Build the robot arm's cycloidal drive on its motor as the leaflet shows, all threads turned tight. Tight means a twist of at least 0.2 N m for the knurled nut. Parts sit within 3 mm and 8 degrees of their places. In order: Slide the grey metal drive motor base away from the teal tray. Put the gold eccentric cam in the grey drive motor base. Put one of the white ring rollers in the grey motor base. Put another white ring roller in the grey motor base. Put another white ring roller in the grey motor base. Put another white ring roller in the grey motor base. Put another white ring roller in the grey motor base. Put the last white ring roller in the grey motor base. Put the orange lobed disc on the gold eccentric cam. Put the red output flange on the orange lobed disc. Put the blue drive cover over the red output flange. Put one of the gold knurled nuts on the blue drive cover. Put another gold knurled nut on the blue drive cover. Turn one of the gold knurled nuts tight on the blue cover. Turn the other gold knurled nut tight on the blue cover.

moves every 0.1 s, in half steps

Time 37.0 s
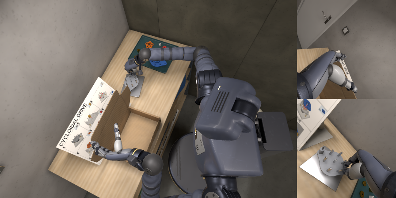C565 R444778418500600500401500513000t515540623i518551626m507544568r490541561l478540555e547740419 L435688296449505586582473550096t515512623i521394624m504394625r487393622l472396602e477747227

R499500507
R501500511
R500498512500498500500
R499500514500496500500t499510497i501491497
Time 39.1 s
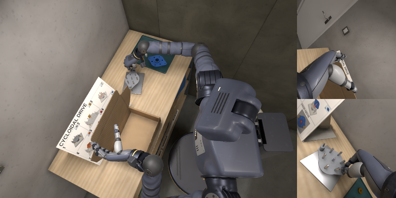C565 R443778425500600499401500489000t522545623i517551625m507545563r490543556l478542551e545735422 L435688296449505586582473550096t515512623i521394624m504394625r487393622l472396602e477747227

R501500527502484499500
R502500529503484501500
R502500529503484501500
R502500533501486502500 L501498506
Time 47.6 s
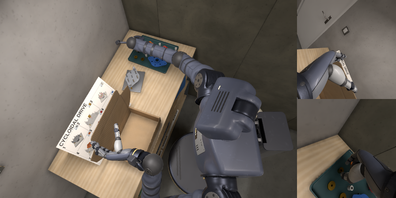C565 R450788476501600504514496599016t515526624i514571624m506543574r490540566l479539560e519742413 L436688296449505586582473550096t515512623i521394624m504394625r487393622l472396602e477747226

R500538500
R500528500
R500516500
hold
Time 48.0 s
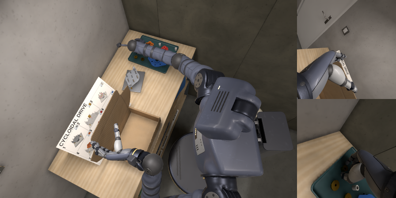C565 R450795476501600504515496599016t515526624i514571624m506543574r490540566l479539560e518743411 L435688296449505586582473550096t515512623i521394624m504394625r487393622l472396602e477747226

hold
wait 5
Rt500504500i497500499
hold
hold
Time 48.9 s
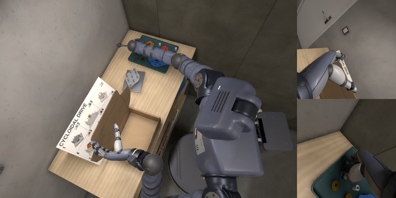C565 R450795476500600504515496599015t515528624i514571624m506543574r490540566l479539560e518743411 L435688296449505586582473550096t515512623i521394624m504394625r487393622l472396602e477747227

Rt499503500i496500499
Rt499503500
Ri497501499
Rt500503500i496506499
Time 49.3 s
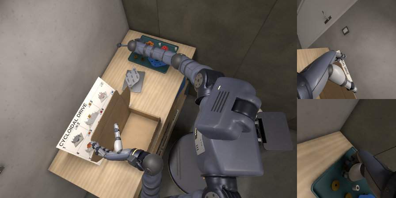C565 R450795476500600504515496599011t515532624i514572624m506543574r490540566l479539560e518743411 L435688296449505586582473550096t515512623i521394624m504394625r487393622l472396602e477747226

Rt500503500
Rt500503500
Rt500503500i498503500
Rt500503500i499502501
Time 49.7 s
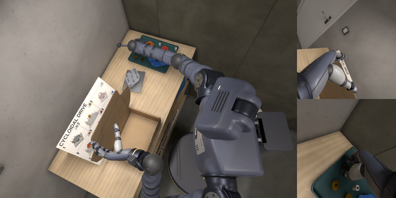C565 R450795476500600504515496599012t515535624i513579623m506543574r490540566l479539560e518743411 L435688296449505586582473550096t515512623i521394624m504394625r487393622l472396602e477747226

Rt500503500
Rt500503500i500501501
Rt500503500
Rt500503500i501500500
Rt500503500i501500500
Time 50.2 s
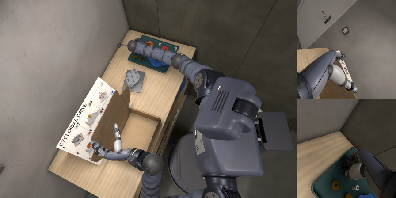C565 R450795476500600504515496599009t515539624i513581625m506543574r490540566l479539560e518743411 L435688296449505586582473550096t515512623i521394624m504394625r487393622l472396602e477747226

Rt500503500
Rt500504500
Rt500503499i501495501
Rt500502500i501498501
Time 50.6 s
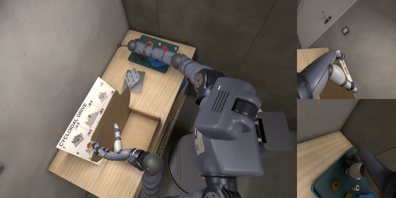C565 R450795476500600504515496599006t515542625i514581625m506543574r490540566l479539560e518743411 L435688296449505586582473550096t515512623i521394624m504394625r487393622l472396602e477747226

Ri501495501
Ri500495500
hold
Rt500502499
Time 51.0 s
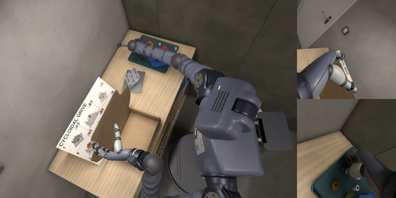C565 R450795476500600504515496599003t515542625i515576626m506543574r490540566l479539560e518743411 L435688296449505586582473550096t515512623i521394624m504394625r487393622l472396602e477747227

Rt501508497i501493499m500500498r500500498l500500498
Rt501514494i501488497m500500497r500500497l501500497
Rt501514494i501487497m500500497
Ri502486498m500500497r500500497l501501497
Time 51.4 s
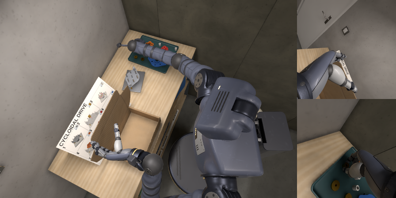C565 R450795476500600504515496599000t515545624i515575625m506543571r490540563l479539557e518743411 L435688296449505586582473550096t515512623i521394624m504394625r487393622l472396602e477747226

Rm500500497r500500497
R500500500i502486498m500500497l500500498
Rt501512496i501485497m500500497r500500497l500500498
hold
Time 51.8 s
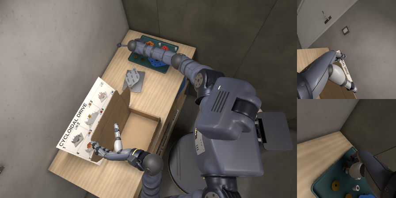C565 R450795477500600504515496599000t515544624i515575626m506543568r491540560l479539555e517743411 L435688296449505586582473550096t515512623i521394624m504394625r487393622l472396602e477747226

Rm500500497r500501497l500501498
hold
Rt501514494i502487497m500500497l500501498
Rm500501498r499501499
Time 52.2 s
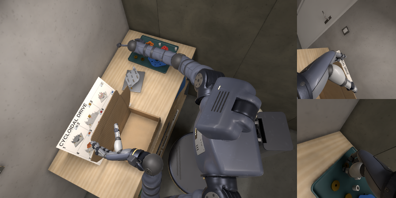C565 R450795477500600504515496599000t515544624i515574625m506543565r491541558l479541552e517743411 L435688296449505586582473550096t515512623i521394624m504394625r487393622l472396602e477747226

hold
R501490497
R501462493t501512495i501486498m500501499r500501499l500501499e512490514
R500444488501494502500
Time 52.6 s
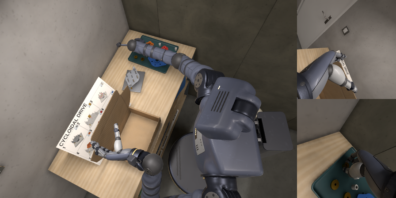C565 R449792476500600504515496599000t515545624i515575625m506545563r490542557l478541551e519742412 L435688296449505586582473550096t515512623i521394624m504394625r487393622l472396602e477747227

R499450482500482500500
R497464474500470500500
R496472468500466500500
R494476464500464500500
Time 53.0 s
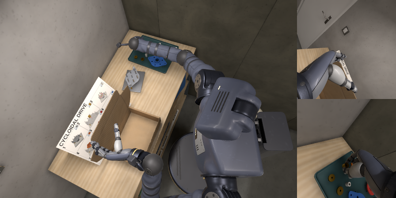C565 R449783471499600504496496600001t515544624i515575625m506545563r490542556l478542551e527741416 L435688296449505586582473550096t515512623i521394624m504394625r487393622l472396602e477747227

R493478463500462500500
R495480462500462500500
R497478461500464500500
R497478461498464501500
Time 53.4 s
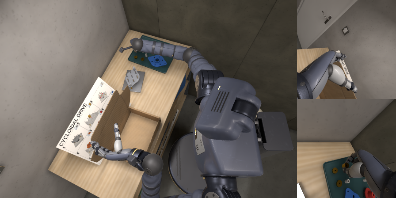C565 R448778462498600505469495595001t515544624i515575625m506545563r490542556l478542551e535740418 L435688296449505586582473550096t515512623i521394624m504394625r487393622l472396602e477747227

R495478462498464501500
R495478462500464500500
R495480462500464500500
R493480463500464500500e523480512
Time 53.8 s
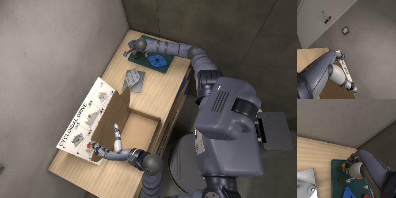C565 R447774455497600504447495585001t515544624i515575625m506545563r490542556l478542551e541738420 L435688296449505586582473550096t515512623i521394624m504394625r487393622l472396602e477747227

R495480462500464500500
R495482462498462501500
R495484462498462501500
R495486462500464500500
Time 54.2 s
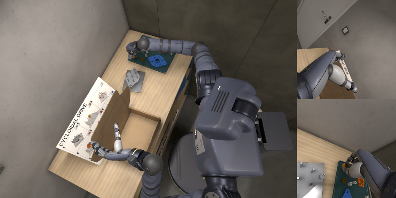C565 R445770446496600503423495564001t515544624i515575625m506545563r490542556l478542551e546734422 L435688296449505586582473550096t515512623i521394624m504394625r487393622l472396602e477747227

R494486460500464500500
R495488462500464500500
R496492463500464500500
R496494463500464500500
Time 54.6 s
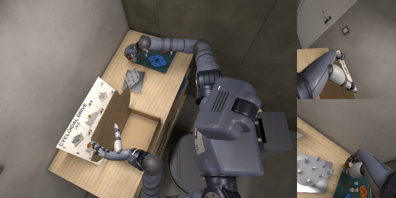C565 R444768437495600502409495541001t515544624i515575625m506545563r490542556l478542551e548731424 L435688296449505586582473550096t515512623i521394624m504394625r487393622l472396602e477747227

R495496462500464500500
R493496463498464501500
R495498462497464499500
R496500463500464500500
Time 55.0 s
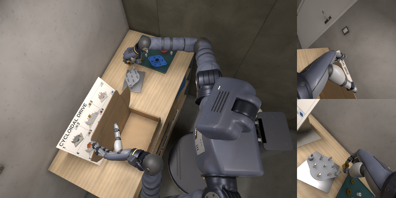C565 R443767429495600500401495515001t515544624i515575625m506545563r490542556l478542551e548729425 L435688296449505586582473550096t515512623i521394624m504394625r487393622l472396602e477747227

R495498462500462500500
R495498462500462500500
R494500464498464501500
R494502469498466501500
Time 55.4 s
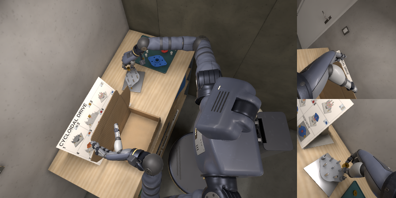C565 R441767421495600499401495487001t515544624i515575625m506545563r490542556l478542551e546727426 L435688296449505586582473550096t515512623i521394624m504394625r487393622l472396602e477747227

R495502475500466500500
R497508479500472500500
R498518480500486500500
R498522485
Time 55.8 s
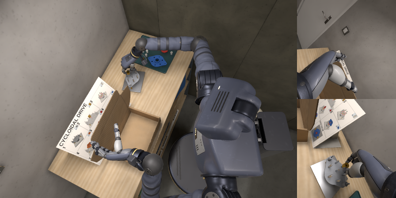C565 R441769417496600499405495469001t515544624i515575625m506545563r490542556l478542551e544727426 L435688296449505586582473550096t515512623i521394624m504394625r487393622l472396602e477747227

R501514493
hold
R500500500
hold
hold
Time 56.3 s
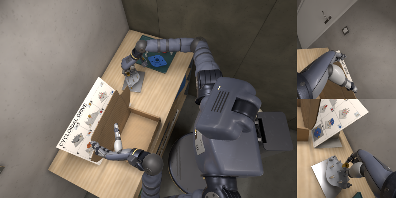C565 R440771415495600499405495469001t515544624i515575625m506545563r490542556l478542551e544728425 L435688296449505586582473550096t515512623i521394624m504394625r487393622l472396602e477747227

hold
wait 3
R502484499
R507472501500498500500
R517482502499496503500
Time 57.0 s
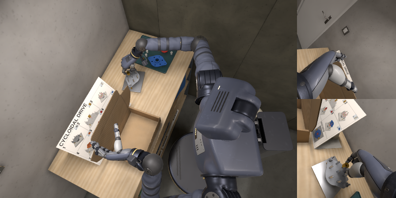C565 R441768416495600499405495468001t515544624i515575625m506545563r490542556l478542551e544727426 L435688296449505586582473550096t515512623i521394624m504394625r487393622l472396602e477747227

R523504504499494503500
R517518502
R505520502
R500514500
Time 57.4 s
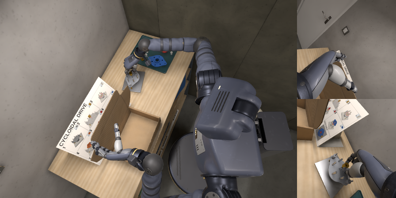C565 R444771416494600498406494466001t515544624i515575625m506545563r490542556l478542551e548729425 L436688296449505586582473550096t515512623i521394624m504394625r487393622l472396602e477747227

hold
R500500500
hold
hold
hold
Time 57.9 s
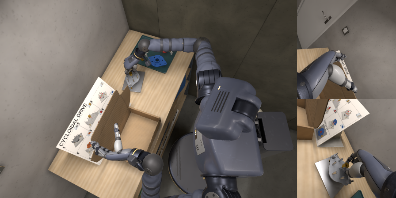C565 R444771416494600498406494466001t515544624i515575625m506545563r490542556l478542551e548729425 L435688296449505586582473550096t515512623i521394624m504394625r487393622l472396602e477747227

hold
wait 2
R500506500501500502500
R500512500
R502510499
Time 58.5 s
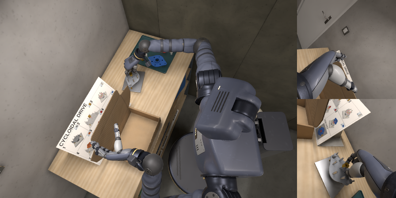C565 R444773416494600499406494466001t515544624i515575625m506545563r490542556l478542551e548730425 L435688296449505586582473550096t515512623i521394624m504394625r487393622l472396602e477747227

R500504500
hold
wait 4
R500502500
R500504500500498500500
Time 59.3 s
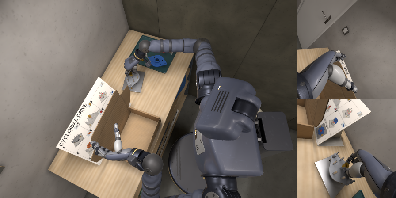C565 R444773416494600499406494466001t515544624i515575625m506545563r490542556l478542551e548730424 L435688296449505586582473550096t515512623i521394624m504394625r487393622l472396602e477747227

R500506500
R500508500
R502510499
R502510499
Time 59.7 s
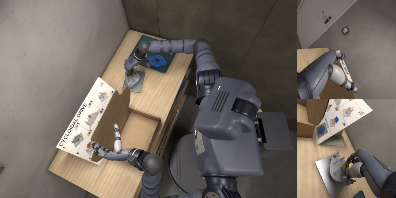C565 R444775416494600498407493465001t515544624i515575625m506545563r490542556l478542551e548731424 L435688296449505586582473550096t515512623i521394624m504394625r487393622l472396602e477747227

R502510499
R500510500t501511496r500501500
R500510500
R502508499
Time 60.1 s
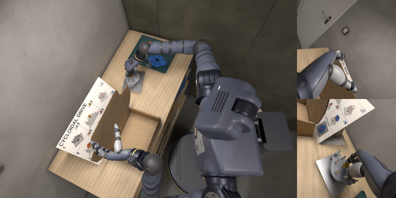C565 R444778416494600498407494465001t515544624i515574625m506545563r490543556l478542551e548732423 L435688296449505586582473550096t515512623i521394624m504394625r487393622l472396602e477747227

R502508499
R500510500
R500510500
R502510499
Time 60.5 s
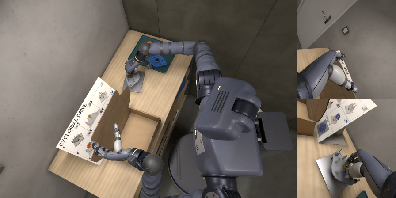C565 R444780416494600498407494465001t515544624i515574625m506545563r490543556l478542551e548733423 L435688296449505586582473550096t515512623i521394624m504394625r487393622l472396602e477747227

R502508499
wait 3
Rt500506498i501493499
Rt500499500i500499500
Rt500498500i500502500
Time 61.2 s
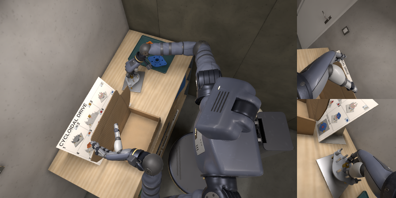C565 R444781416494600498407494465003t515543624i515576626m506545563r490543556l478542551e548733423 L435688296449505586582473550096t515512623i521394624m504394625r487393622l472396602e477747227

Rt500497500i500503500
R500500500t500497500
hold
Rt500494500i500499500m500499503r500499502l500499501
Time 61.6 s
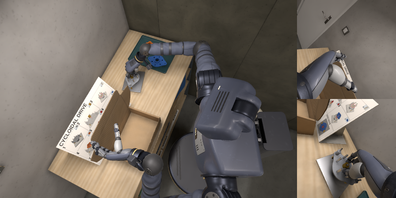C565 R444781416494600498407494465007t515540624i515578625m506545563r490543556l478542551e548733423 L435688296449505586582473550096t515512623i521394624m504394625r487393622l472396602e477747227

Rt500487500i500497500m500499506r500498504l501497503
R500482500i500495500r500499503l500499504
R500454500t500491500i500495500m500500506r500497504l500499503
R507438517500502500500i500494500m500499505r500498503l500500502
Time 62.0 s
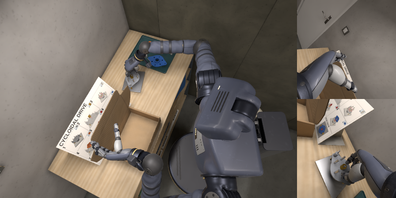C565 R444775416493600499406493465016t514528624i515574626m506544570r490540561l478540555e548731424 L435688296449505586582473550096t515512623i521394624m504394625r487393622l472396602e477747227

R519440547r500498503l500500502
R530460575499504498500t500501501i500494500m500500504r500501505l501499505
R535488593499504498500i500494500
R538512598499504498500t501500500i500498500
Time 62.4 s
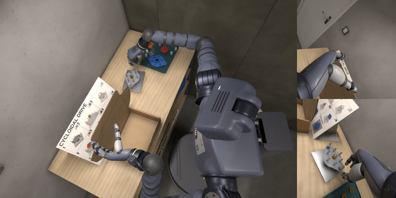C565 R451768433494600498406494468013t515528625i515567626m506543574r490540566l479539559e551728425 L436688296449505586582473550096t515512623i521394624m504394625r487393622l472396602e477747227

R538524598500504500500t501506499i501493499m500500499r500501500l500501500
R537534596502504499500t500501500i500498500m499500500l500501500
R535544593501504497500i500498500m499500500e493500499
R534548586501504497500t500498500m500500501r500499500e487500501
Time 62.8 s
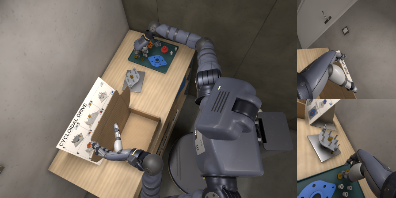C565 R459776453495600498405494471010t515530625i515565626m506543574r490541566l479540559e552729424 L436688296449505586582473550096t515512623i521394624m504394625r487393622l472396602e477747227

R530546579502504499500l500499500e482502501
R524542560500504500500
R512536534
R505528513
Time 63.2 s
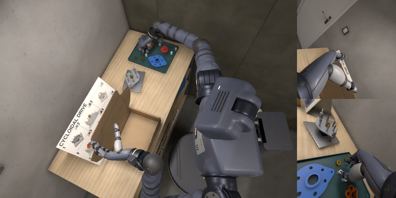C565 R463785464495600497404494473011t515529624i515565626m506543574r490540566l478539559e547730424 L435688296449505586582473550096t515512623i521394624m504394625r487393622l472396602e477747227

R502512503
R501502502
hold
hold
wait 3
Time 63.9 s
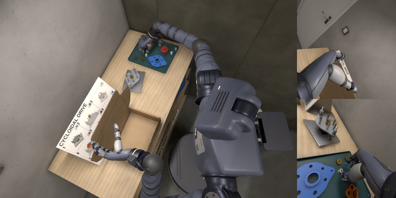C565 R463786465495600498404494473011t515529624i515565626m506543574r490540566l478539559e547731424 L435688296449505586582473550096t515512623i521394624m504394625r487393622l472396602e477747227

R503516501
R504534503502502499500
R503538501
R500528500
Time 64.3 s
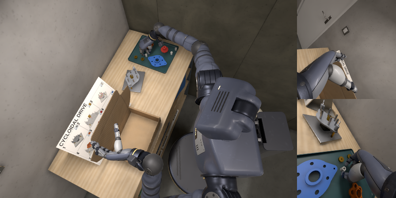C565 R464792465495600499404495473011t515529624i515565626m506543574r490540566l478539559e546733423 L435688296449505586582473550096t515512623i521394624m504394625r487393622l472396602e477747227

R500516500
hold
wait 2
Rt500505500i500494500
hold
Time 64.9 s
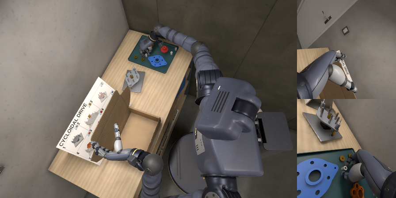C565 R464794465495600499404495474010t515530624i515564626m506543574r490540566l478539559e545734422 L435688296449505586582473550096t515512623i521394624m504394625r487393622l472396602e477747227

Ri501494500
Rt500504500i501494500
Rt500503499i501495499
Rt500508498i501491497m500500498r500501498l501501498
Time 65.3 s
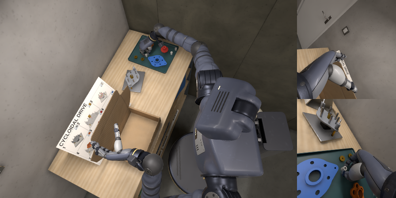C565 R464794465495600499404495474004t515533625i516559626m506543574r490540566l478539559e545734422 L435688296449505586582473550096t515512623i521394624m504394625r487393622l472396602e477747227

Rt501513495i502486494m500500497r500500497
Rt501515495l501501497
Rt502516495i503486495m500500497r500500497
Rm500500497r500500497l500500498
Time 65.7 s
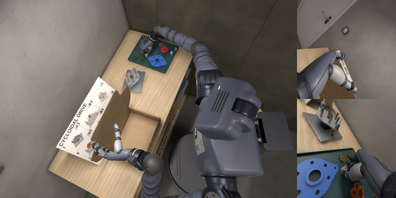C565 R464794465495600499404495474002t515534624i516558625m506544571r491540563l479540557e545734422 L435688296449505586582473550096t515512623i521394624m504394625r487393622l472396602e477747227

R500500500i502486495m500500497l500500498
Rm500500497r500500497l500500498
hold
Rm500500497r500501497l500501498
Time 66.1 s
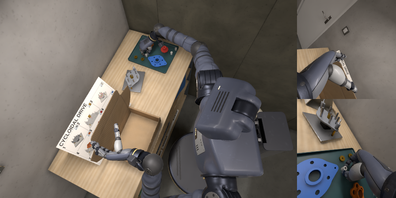C565 R464794465495600499404495474002t515534624i516558626m506544568r491540560l479540554e545734422 L435688296449505586582473550096t515512623i521394624m504394625r487393622l472396602e477747227

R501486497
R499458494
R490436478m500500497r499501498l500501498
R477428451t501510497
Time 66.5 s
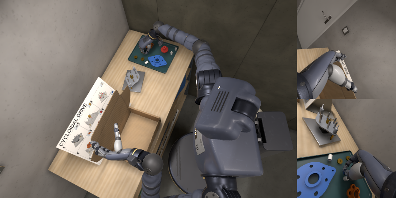C565 R463786463495600499404495474000t516541622i517551623m506544565r491541557l479541552e548731424 L435688296449505586582473550096t515512623i521394624m504394625r487393622l472396602e477747227

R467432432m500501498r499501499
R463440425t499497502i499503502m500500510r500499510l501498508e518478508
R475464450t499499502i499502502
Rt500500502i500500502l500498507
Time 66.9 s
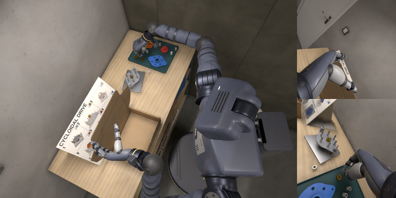C565 R456774450495600500404495473000t515539624i516554625m507543571r490540564l479540557e552727425 L435688296449505586582473550096t515512623i521394624m504394625r487393622l472396602e477747227

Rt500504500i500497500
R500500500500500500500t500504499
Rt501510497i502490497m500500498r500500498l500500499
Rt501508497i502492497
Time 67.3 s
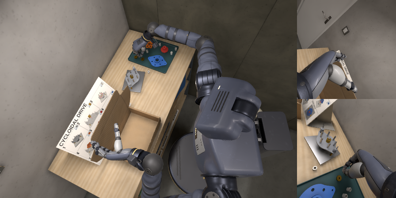C565 R456774450495600499404495474000t515541624i516552626m506544574r490540566l478539559e552727425 L436688296449505586582473550096t515512623i521394624m504394625r487393622l472396602e477747227

Rt500499499i500500499m500500499r500500499
Rt500491500i498510500m500500502r500500501l501500501
Rt500489500i497518502
Ri498514500
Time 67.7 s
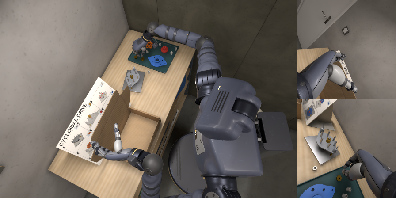C565 R456774450495600499404495474002t515534624i516558626m506544574r490540566l479539559e552727425 L435688296449505586582473550096t515512623i521394624m504394625r487393622l472396602e477747227

Ri499507499
hold
hold
hold
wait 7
